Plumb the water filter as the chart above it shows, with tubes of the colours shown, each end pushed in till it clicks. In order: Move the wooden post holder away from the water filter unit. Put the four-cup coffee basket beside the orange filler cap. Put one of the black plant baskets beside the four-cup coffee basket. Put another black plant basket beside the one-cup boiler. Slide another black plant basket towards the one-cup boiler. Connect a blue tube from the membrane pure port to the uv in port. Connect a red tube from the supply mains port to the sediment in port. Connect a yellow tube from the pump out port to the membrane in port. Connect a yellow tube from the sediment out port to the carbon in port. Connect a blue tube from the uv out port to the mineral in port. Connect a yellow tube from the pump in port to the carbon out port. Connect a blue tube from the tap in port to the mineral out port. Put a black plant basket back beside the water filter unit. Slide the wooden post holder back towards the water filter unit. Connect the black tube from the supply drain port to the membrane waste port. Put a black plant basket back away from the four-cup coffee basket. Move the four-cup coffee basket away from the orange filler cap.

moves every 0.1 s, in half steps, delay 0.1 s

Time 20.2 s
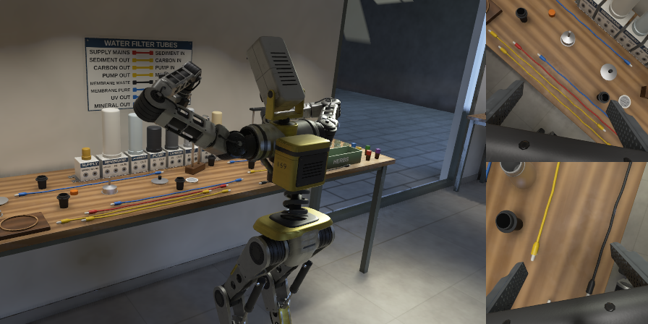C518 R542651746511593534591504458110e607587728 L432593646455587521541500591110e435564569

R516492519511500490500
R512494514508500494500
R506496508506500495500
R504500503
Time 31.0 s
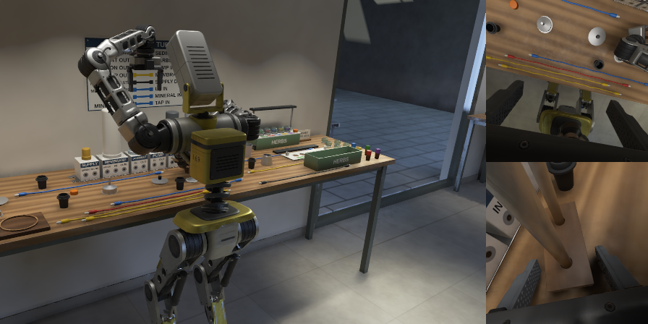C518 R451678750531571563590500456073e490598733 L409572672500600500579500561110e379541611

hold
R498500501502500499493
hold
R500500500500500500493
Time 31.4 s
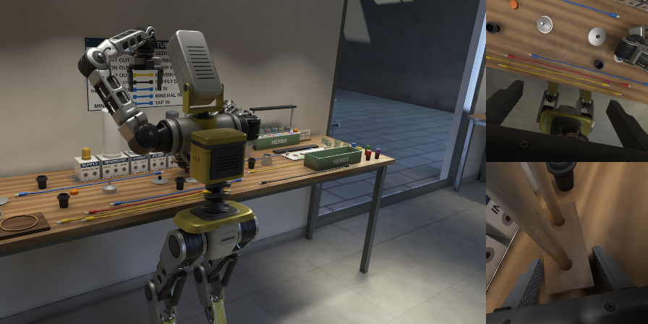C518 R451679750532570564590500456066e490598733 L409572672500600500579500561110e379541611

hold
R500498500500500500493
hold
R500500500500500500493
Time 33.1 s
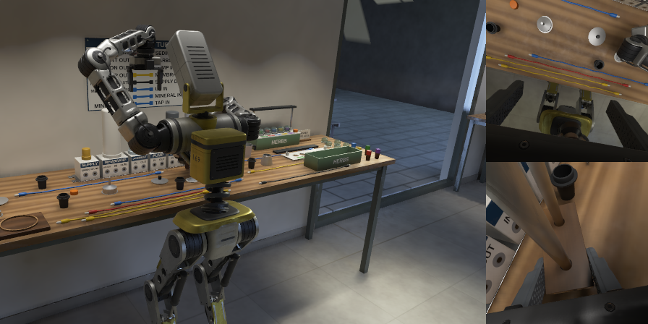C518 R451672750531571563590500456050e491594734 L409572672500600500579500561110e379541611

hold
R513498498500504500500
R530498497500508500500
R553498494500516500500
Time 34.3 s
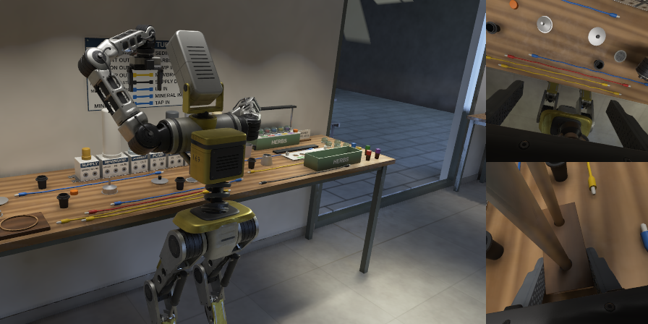C518 R487672747552571547567500426050e515593737 L409572672500600500579500561110e379541611

R581498502502522499500
R580498505499518498500
R577498511500516500500
R577498516500514500500e581510474
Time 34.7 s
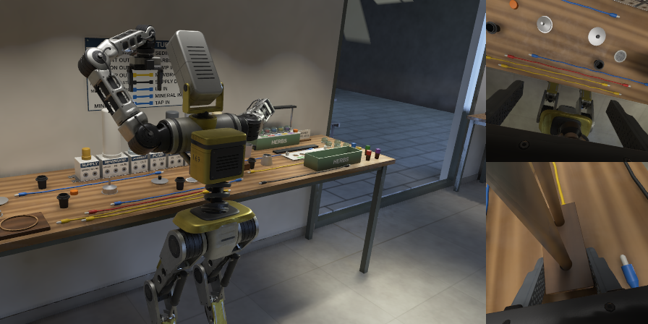C518 R503671747558571540556500417050e531593734 L409572672500600500579500561110e379541611

R576498523502510499500e578522468
R572498529502506499500e578518464
R571500532499504498500e573518462
R570500534e566516461
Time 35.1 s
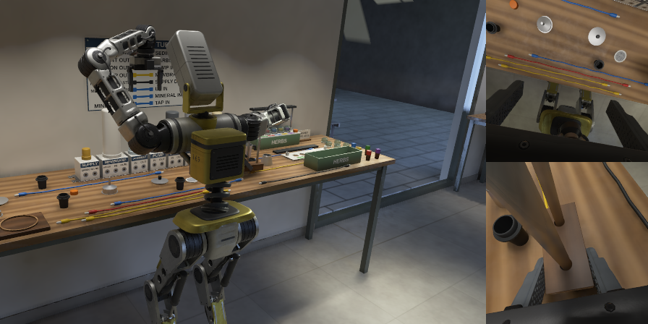C518 R520671752561571535549500413050e549597728 L409572672500600500579500561110e379541611

R572500534502502499500e557514457
R571498532502502499500e551512455
R571498532
R571500532
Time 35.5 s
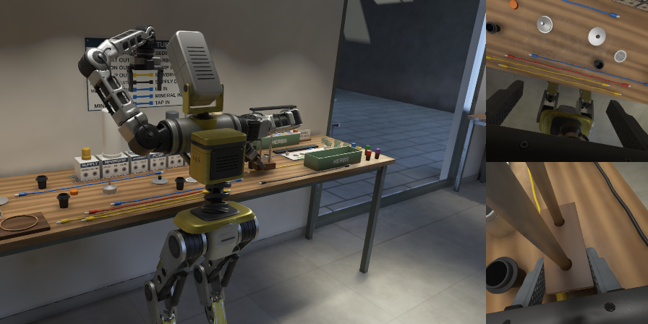C518 R538671761562571534548500412050e562600718 L409572672500600500579500561110e380541611

R570500530
R572500529
R572500529502502499500
R572500529
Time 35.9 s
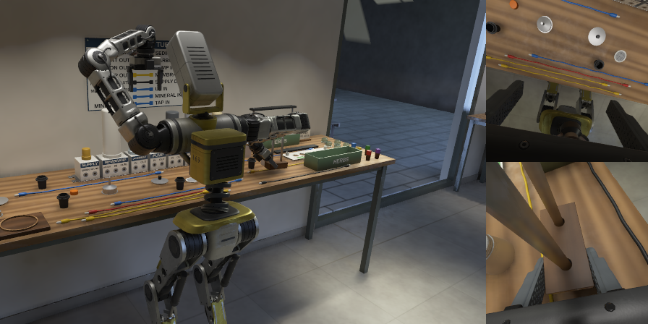C518 R554672768562571533548500412050e570602710 L409571672500600500579500561110e380541611

R571500527
R569502526
R561506524
R539514516
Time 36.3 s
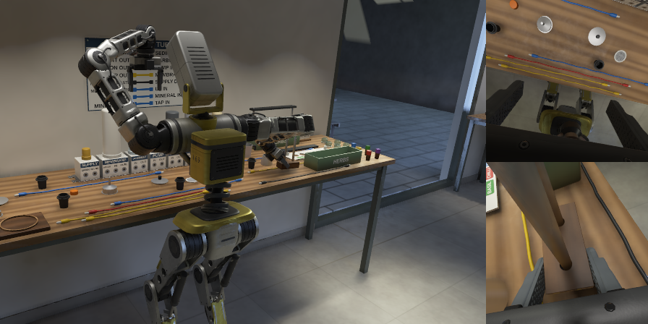C518 R569673774562571533547500412050e574602704 L409571672500600500579500561110e380541611

R517520507
R504522503
R500520500
R499514498
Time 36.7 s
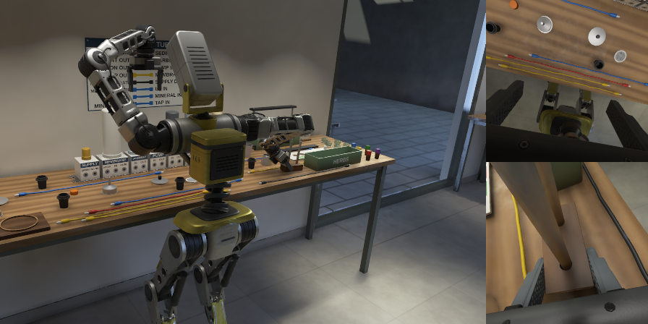C518 R573677776562571533547500412050e574602705 L409572672500600500579500561110e380541611

R500508500500500500516
hold
hold
hold
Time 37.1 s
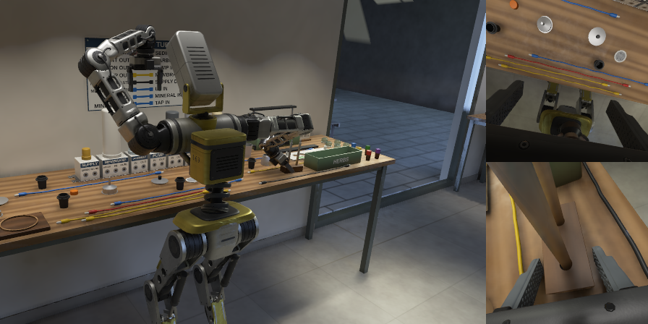C518 R573679776562571533547500412066e573602706 L409572672500600500579500561110e380541611

R499500498
hold
hold
hold
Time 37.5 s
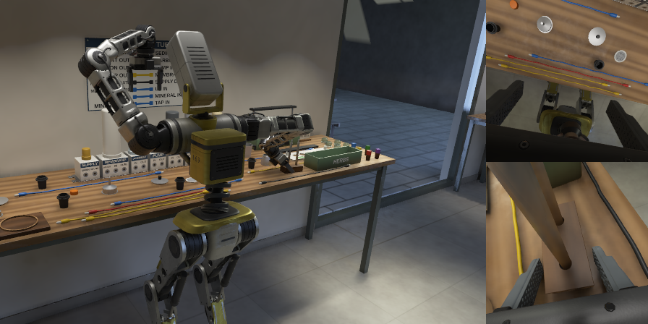C518 R573679775562571533547500412066e573602706 L409572672500600500579500561110e380541611

hold
hold
R497496499 L496512500500500500478
R492492497 L488526499501500502500
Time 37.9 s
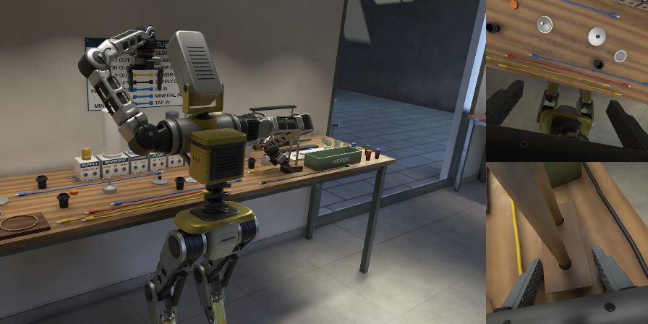C518 R573679775562571533547500412066e573602706 L409572672500600500579500561110e380541611

R486484494 L479546497503500501500
R481476489 L470566497504500503500e465522479
R478472486 L462582496504500503500e462526476
R478472486 L461590497504500503500e460534477
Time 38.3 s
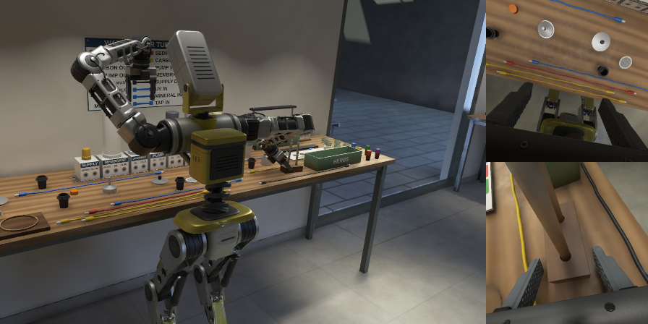C518 R570675773562571534547500412066e574602705 L403584671498600502579500561088e374545608

R478472486 L459592498504502503500e461538479
R478472486498498501500 L461590497506502504500e463538480
R482470491 L460590495506500504500e466540481
R489470492 L458592496504500505500e470540484
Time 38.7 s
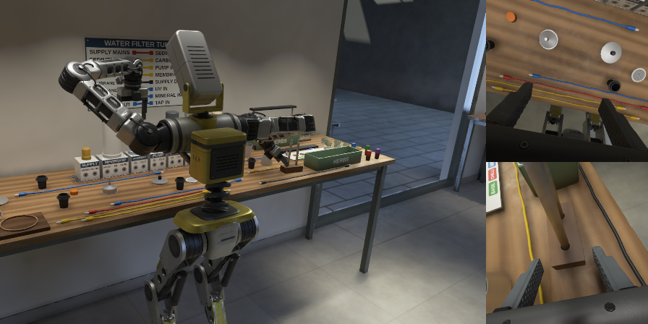C518 R565669771562571534548500412066e575602702 L396602671496600505580500560088e366553604

R498472492 L459592498504500503500e472540485
R505476488 L461590497504500503500e473542486
R508482489 L460590495504500505500e475542486
R507488492 L458592496506502504500e478542486
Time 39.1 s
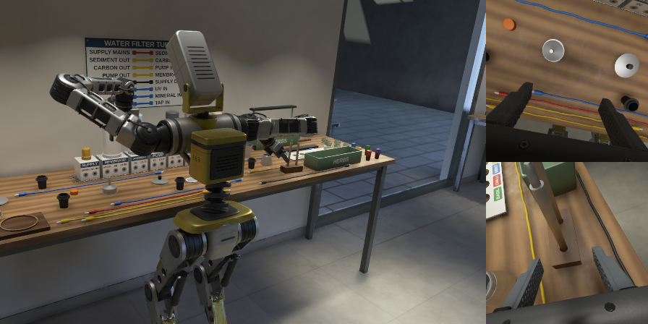C518 R565663769562571534548500412066e577602699 L387622670494600508580500560088e359562600

L459592498506502504500e479542488
L461590497504500505500e481540494
L462582496504500503500e485540496
L467572496504500503500e488534495
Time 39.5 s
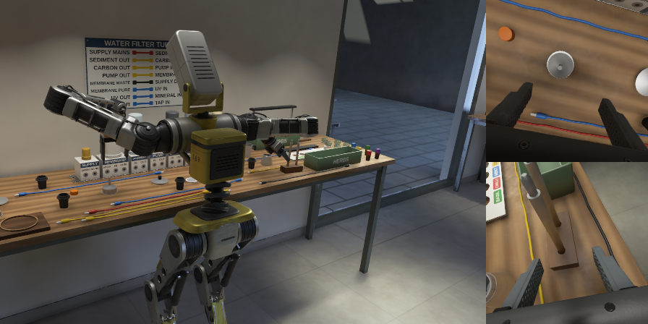C518 R565661768562571534548500412066e578602698 L378643669491599512581500559088e355571598

L474552497504500503500
L486532498
R502500499 L493514499e495516498
hold
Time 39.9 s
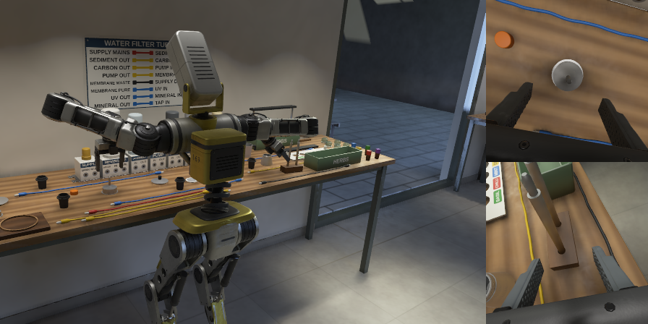C518 R565661768562571534548500412066e578603698 L372655669490599514581500559088e353577597

hold
hold
L502510504500500500497
L501522506500500500496
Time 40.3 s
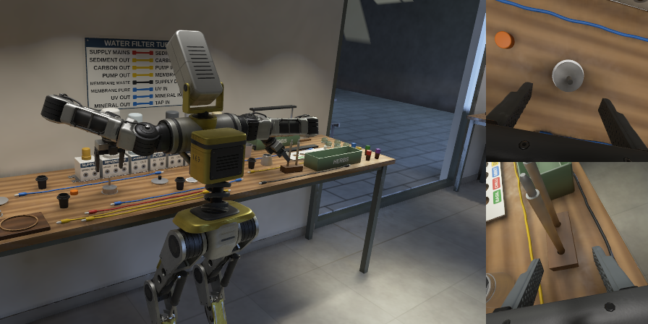C518 R566661767562571533548500412066e578602698 L372655669490599514581500559088e352579597

L498538510
L497546513501502502497
L498550510
L496546506500500500497e495538516
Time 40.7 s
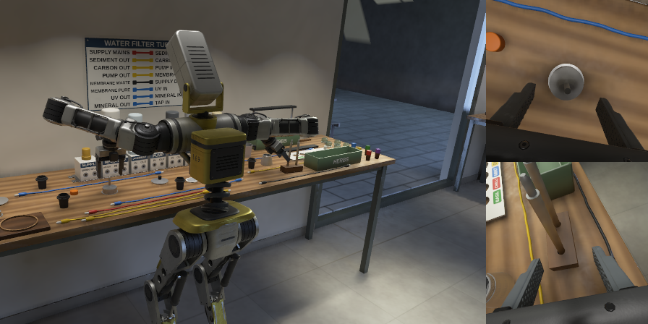C518 R566661767562571533548500412066e578602698 L371663671489598514581500559081e352581601

L495538504
L495526504500500500497
L499512503
L500504500500500500497
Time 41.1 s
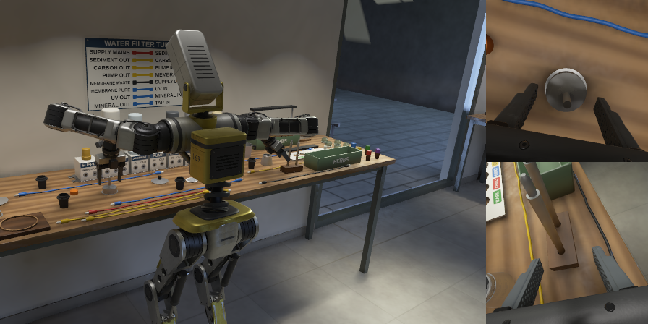C518 R566661767562571533548500412066e578602698 L371671672489598514581501558075e351587604

hold
L500500500500500500497
hold
L500500500500500500497
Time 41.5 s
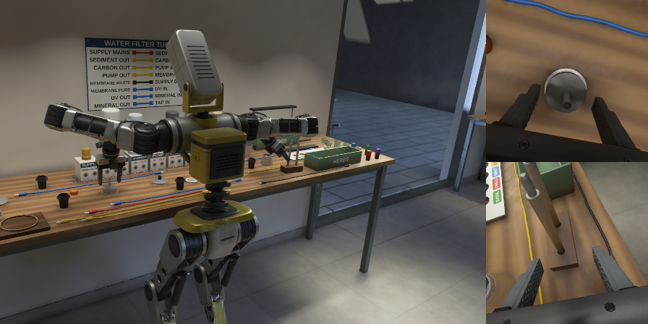C518 R566661767562571533548500412066e578602698 L371672672489598514581501558069e351587604

hold
L500500500500500500497
hold
L500500500500500500497
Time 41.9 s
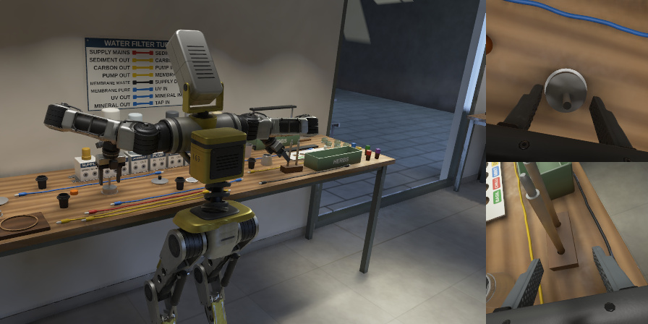C518 R566661767562571534548500412066e578602698 L371672672489598514581501558063e351587604

hold
L500500500500500500497
hold
L500500500500500500497
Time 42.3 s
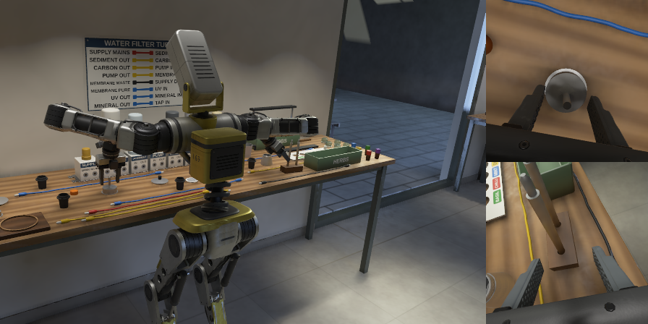C518 R566661767562571534548500412066e578602698 L371672672489598514581501558057e351587604

hold
L500500500500500500497
hold
L500500500500500500497
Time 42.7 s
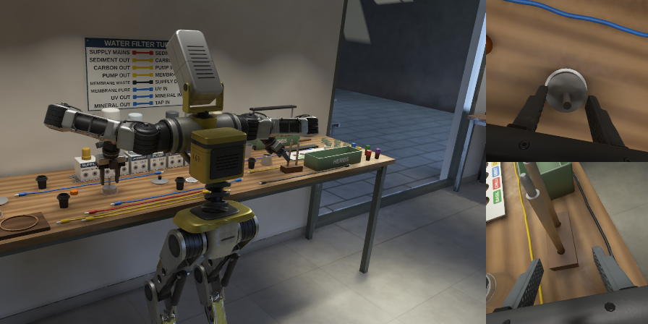C518 R566661767562571534548500412066e578602698 L371672672489598514581501558051e351587604

hold
L500500500500500500497
hold
L500500500500500500497
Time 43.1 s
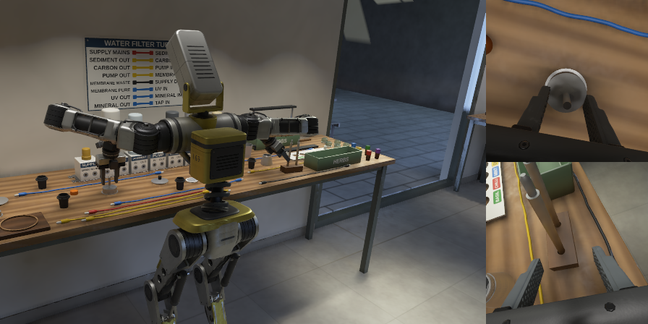C518 R566661767562571534548500412066e578602698 L371672672489598514581501558045e351587604

hold
L500500500500500500497
hold
L500500500500500500497
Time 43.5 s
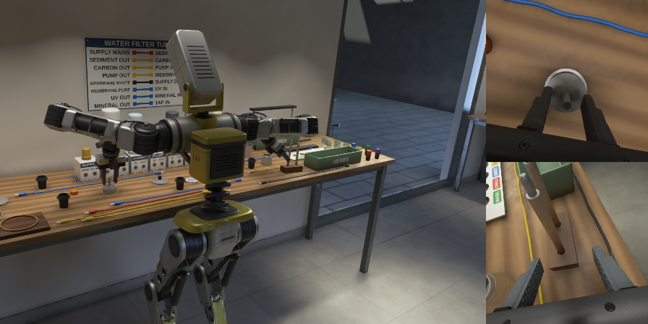C518 R566661767562571534548500412066e578602698 L371672672489598514581501558039e351587604

hold
L500500500500500500497
hold
L500500500500500500497
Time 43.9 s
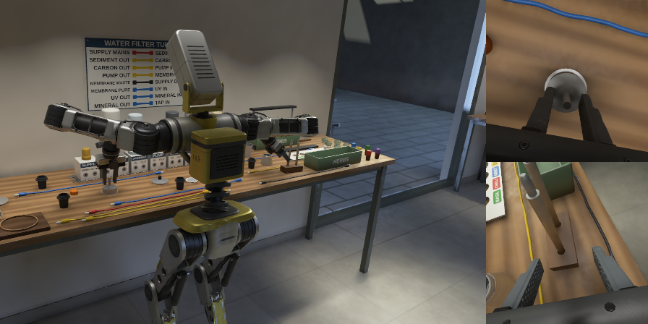C518 R566661767562571534548500412066e578602698 L371672672489598514581501558033e351587604

hold
L500500500500500500497
hold
L500500500500500500497
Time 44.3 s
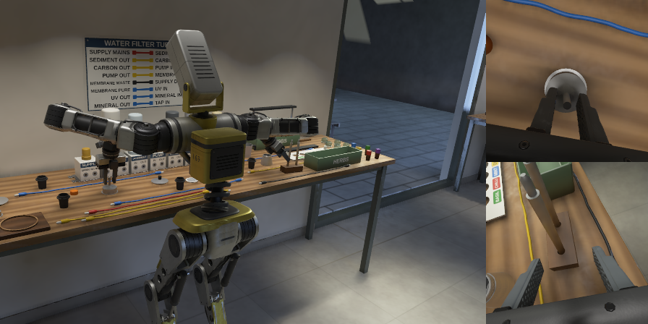C518 R566661767562571534548500412066e578602698 L371672672489598514581501558027e351587604

hold
L500500500500500500497
hold
L500500500500500500497
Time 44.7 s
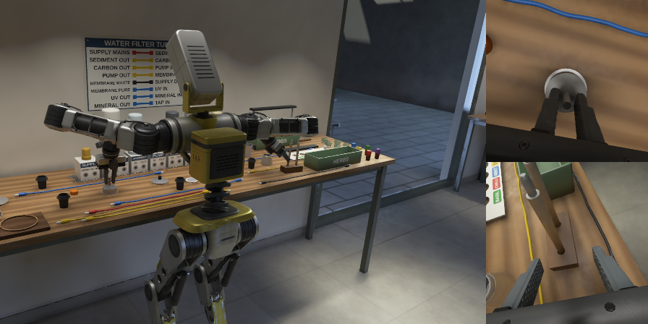C518 R566661767562571534548500412066e578602698 L371672672489598514581501558021e351587604

hold
L500500500500500500497
hold
L500500500500500500497
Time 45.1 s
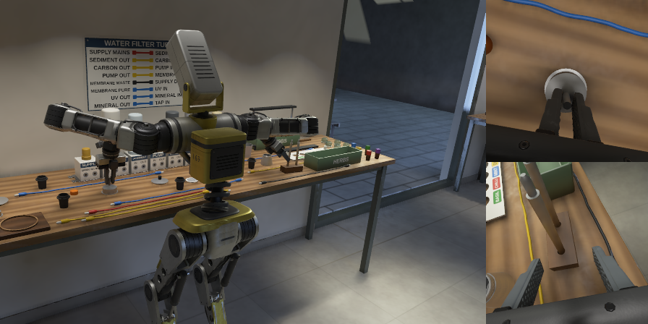C518 R566661767562571534548500412066e578602698 L371672672489598514581501558015e351587604

hold
L500500500500500500497
hold
L500500500500500500497
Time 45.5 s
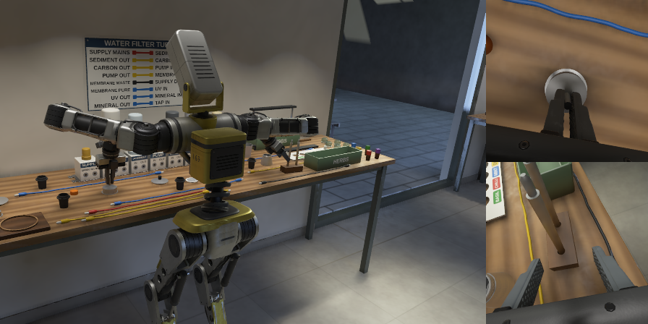C518 R566661767562571534548500412066e578602698 L371672672489598514581501558008e351587604

hold
hold
hold
L500486500
L499472498
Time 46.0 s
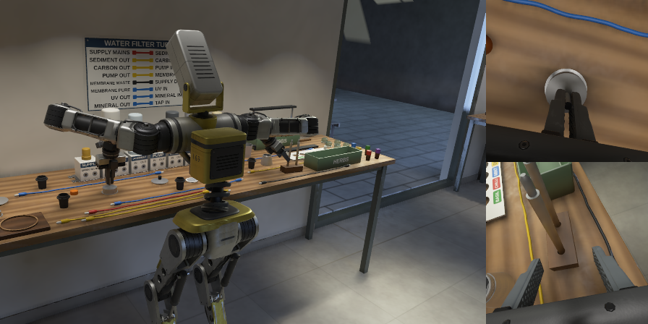C518 R566661767562571534548500412066e578602698 L371672672489598514581501558007e351587604

L499460498
L494454496
L478462486
L458476474
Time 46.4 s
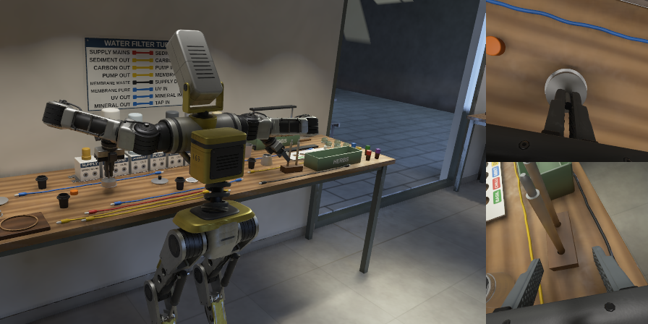C518 R566661768562571533548500412066e578602698 L369662671489598514581501558007e351584601

L442488464
L432496458
L427500456502498499500
L427500456
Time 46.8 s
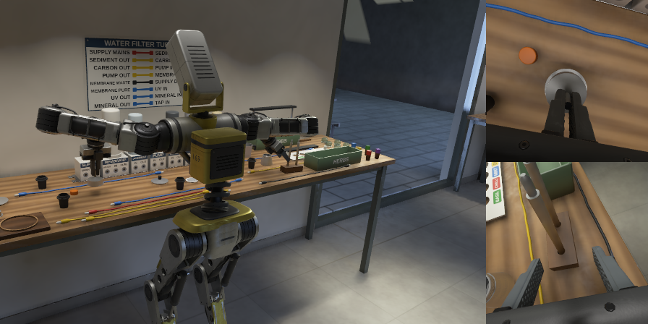C518 R566661767562571534548500412066e578602698 L356660663490598514581500559007e351586588

L429500455
L427500456
L427502456
L431504456
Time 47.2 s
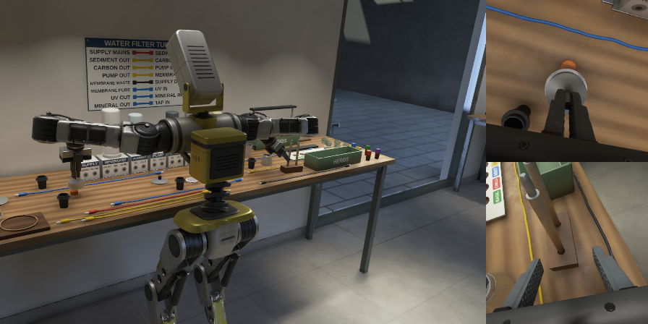C518 R566661767562571534548500412066e578602698 L340660653490598515581499559007e353590576

L441510462
L455520473
L475534486
L491544495
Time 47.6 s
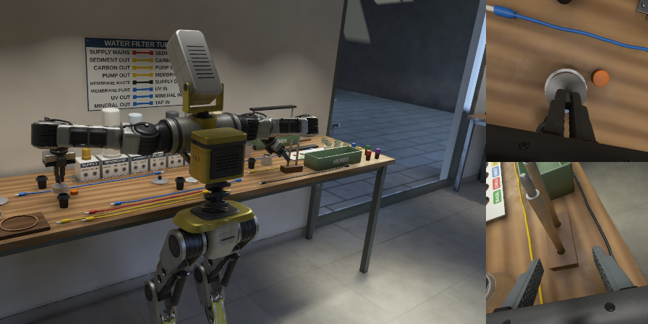C518 R566661767562571534548500412066e578602698 L329664645490598515581499559007e354593570

L498536501
L501522502
L500514500
L500510500500500500514
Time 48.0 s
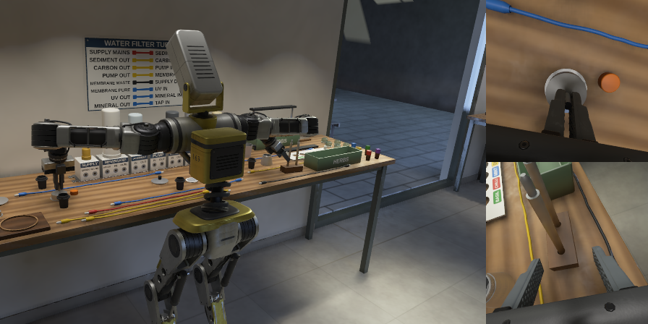C518 R566661767562571533548500412066e578602698 L328670645490598515581500559007e354595571

L500506500
hold
hold
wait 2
L501486497
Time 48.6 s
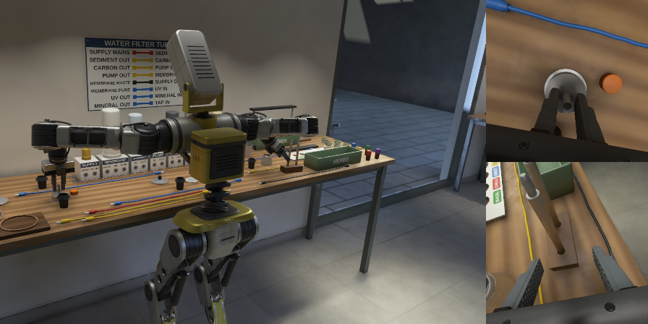C518 R566661767562571534548500412066e578602698 L328672645490598514581500559021e353595572

L505470496
L505452493
L506442495500500500540
L513450498498494501540
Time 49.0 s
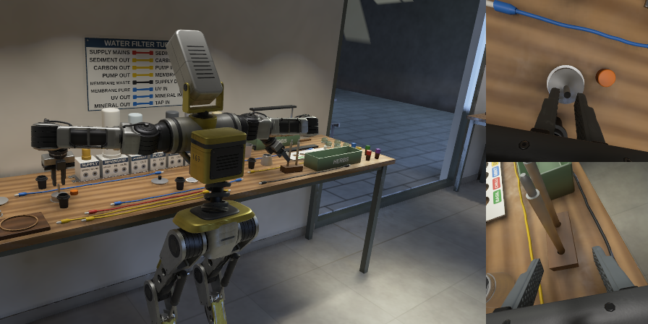C518 R566661767562571534548500412066e578602698 L329664644490598515581500559021e354594569

L523464506498488501535
L547482519500480500500
L574494533500474500500
L593500539499470498500e488480544
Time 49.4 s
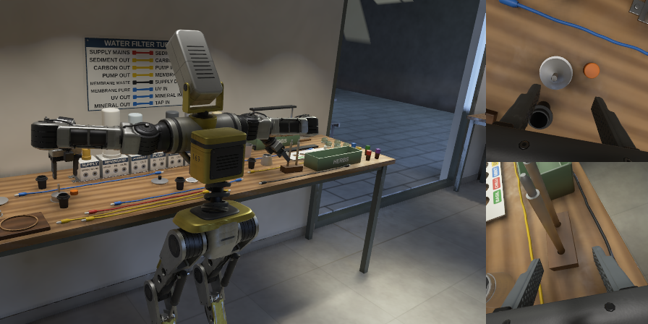C518 R566661767562571534548500412066e578602698 L335657646488598513575500566068e355593568

L601502542499468498500e486474554
L601502542500468500500e487476569
L601502542500468500500e488474575
L601502542502466499500
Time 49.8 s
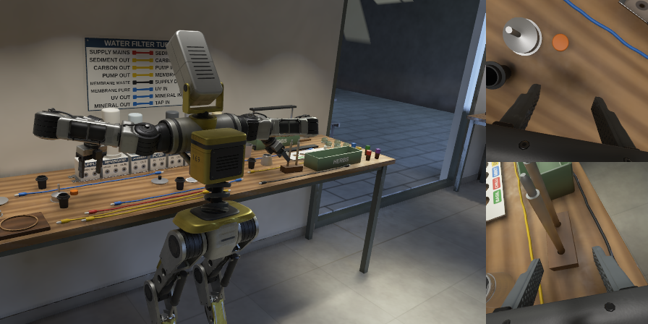C518 R566661767562571534548500412066e578603698 L359657656485598509555501583068e352588580

L601502542502466499500
L601502542500466500500
L603502543499466498500
L603502541501468497500e527484614
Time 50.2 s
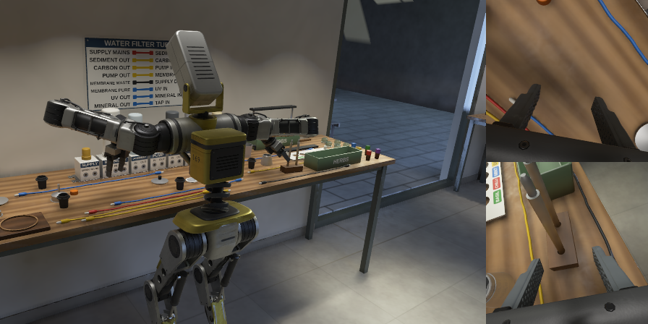C518 R566661767562571534548500412066e578603697 L381658665483598505533501595068e351584602

L601502542502468499500e538486613
L601502542502466499500e548492610
L603502541500466500500
L603500541500468500500
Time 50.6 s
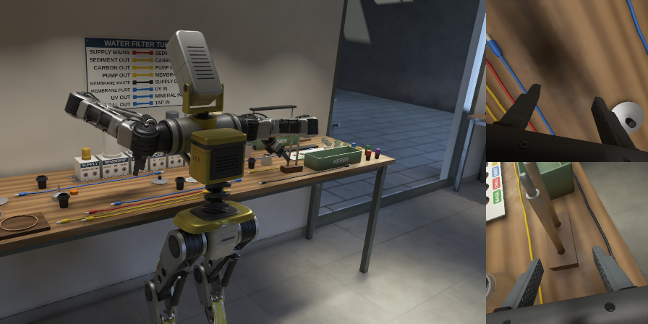C518 R566661768562571534548500412066e578603698 L404658675482598501508501600068e359581628

L603502541502468499500
L602502544502468499500
L601502542502468499500
L597502539502470499500
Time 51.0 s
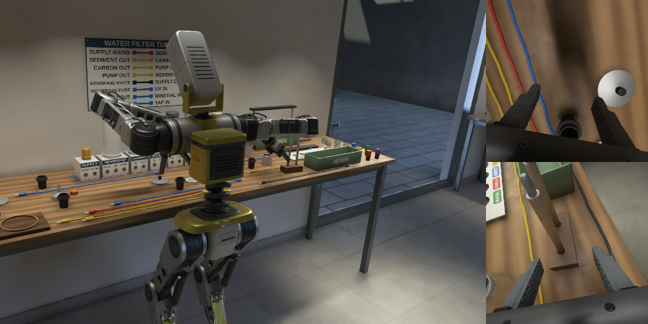C518 R566661767562571534548500412066e578603697 L426659684482598497484500599068e375582649

L587502535500472500500
L563500525499480498500
L539500516501488497500
L517500507502494499500
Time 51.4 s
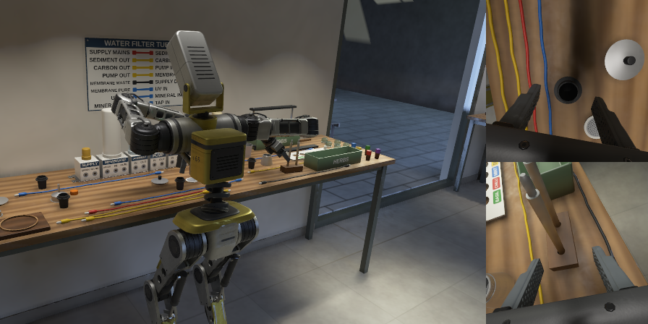C518 R566662768562571533548500412066e578603697 L443659691483598493466501594068e390585660

hold
hold
L498500501
L498502501
L498508501
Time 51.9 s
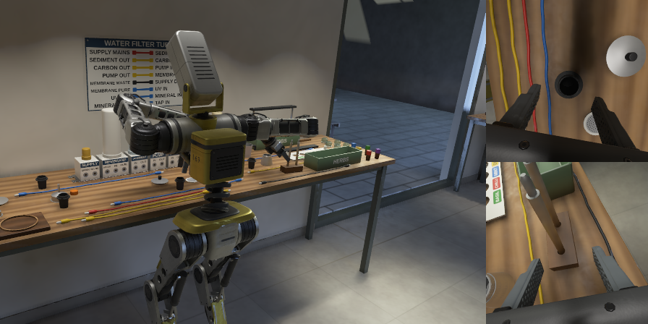C518 R566661767562571534548500412066e578603697 L444659691483598494464500593068e392585661

L496518502
L495532503
L492542502
L492544502
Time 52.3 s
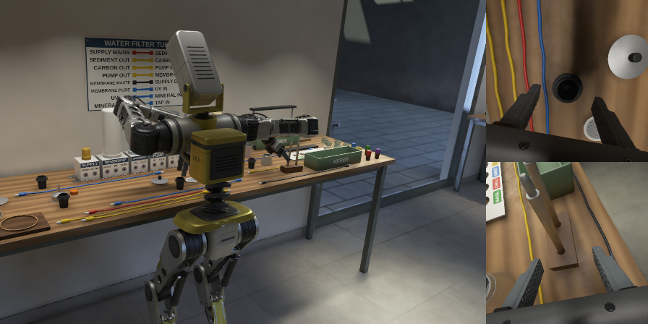C518 R566661767562571534548500412066e578603697 L443664692483598493464500593068e392588662

L491540500502500499500e496514500
L493530499e501508502
L497522499
L500512500
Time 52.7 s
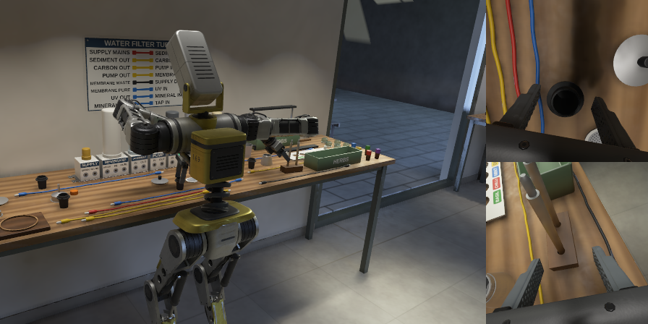C518 R566661767562571533548500412066e578602698 L442672692484598494464500593068e392591662

hold
hold
L500498500500500500497
L500498500500500500496
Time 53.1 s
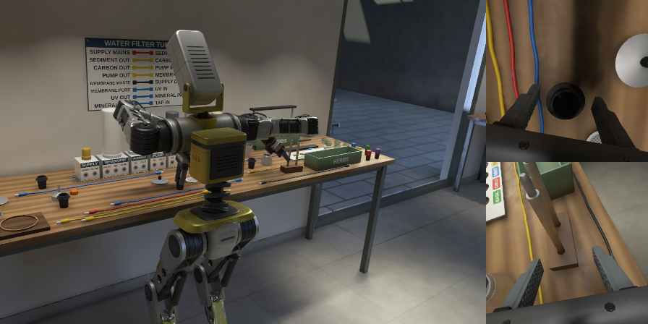C518 R566661767562571533548500412066e578602698 L442673692484599494464500593066e392592662

hold
L500500500500500500497
hold
L500500500500500500497
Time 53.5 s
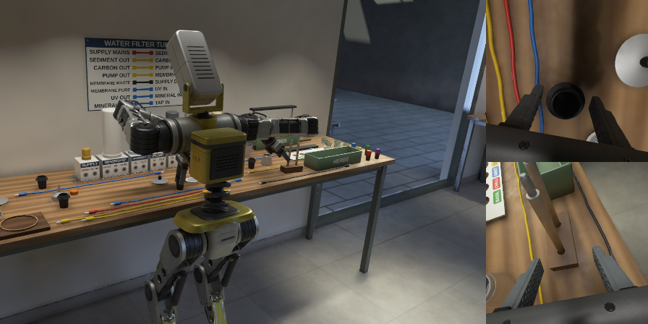C518 R566661767562571534548500412066e578602698 L442673692484599494464500593061e392592662

hold
L500500500500500500497
hold
L500500500500500500497
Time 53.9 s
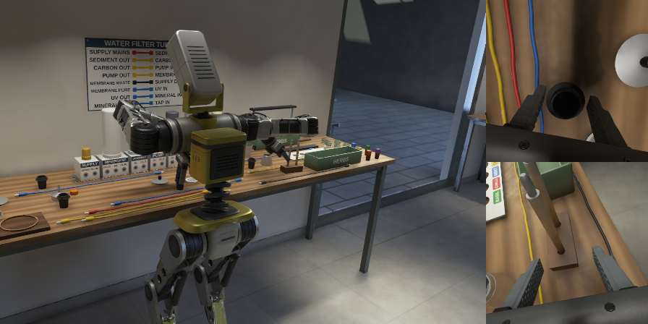C518 R566661767562571534548500412066e578602698 L442673692484599494464500593055e392592662

hold
L500500500500500500497
hold
L500500500500500500497
